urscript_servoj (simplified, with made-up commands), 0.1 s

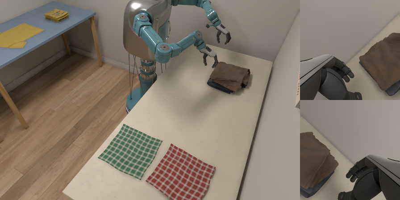R joints 83 43 -82 114 37 -82 78, 547 -168 982, 13 -1 -99, 99 -9 13, 37, tips 15 21 125, 21 73 126, 4 73 125. L joints 86 46 -85 110 42 -68 66, 567 175 980, 13 -2 -99, -99 9 -13, 38, tips 15 -20 124, 21 -73 125, 4 -73 125. Torso joints 310. Base. Camera 677 -1448 1852, -29 65 -71, 91 41 0
right: servoj([1.4525, 0.7459, -1.4399, 1.9975, 0.6374, -1.4344, 1.3699])
right: rq_move(156)
right: set_thumb([0.015, 0.021, 0.125])
right: set_index([0.021, 0.073, 0.126])
right: set_middle([0.004, 0.073, 0.125])
left: servoj([1.4956, 0.8092, -1.4846, 1.9197, 0.7262, -1.1801, 1.1583])
left: rq_move(154)
left: set_thumb([0.015, -0.020, 0.124])
left: set_index([0.021, -0.073, 0.125])
left: set_middle([0.004, -0.073, 0.125])
set_torso([0.310])
set_base([0.000, 0.000, 0.0000])

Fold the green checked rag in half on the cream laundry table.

right: servoj([1.5403, 0.7532, -1.4024, 1.8759, 0.8766, -1.4308, 1.2252])
right: rq_move(155)
left: servoj([1.5890, 0.7721, -1.4637, 1.7831, 0.9744, -1.2329, 0.9916])
left: rq_move(155)
left: set_index([0.021, -0.074, 0.126])
